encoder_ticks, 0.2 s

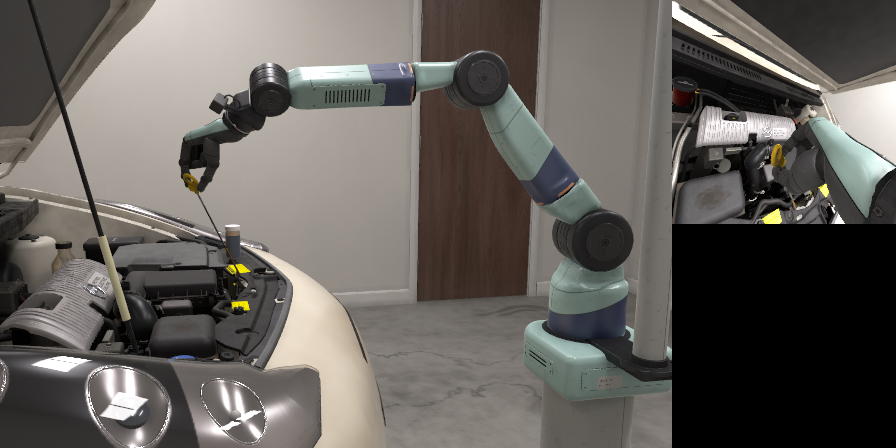R joints -81 39 6 54 -39 47 51, 162 754 1089, 11 22 -97, 61 75 24, 6, tips 16 32 124, 16 61 125, 7 45 63, -10 43 56, -22 41 51. Camera -1082 713 1211, 97 -18 -17, -19 -98 0
1124,2488,2119,2662,1608,2580,2625,6,16,32,124,16,61,125,7,45,63,-10,43,56,-22,41,51

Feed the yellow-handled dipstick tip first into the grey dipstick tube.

1158,2505,2156,2588,1682,2577,2654,0,17,47,118,18,46,120,7,45,63,-10,43,56,-22,41,51
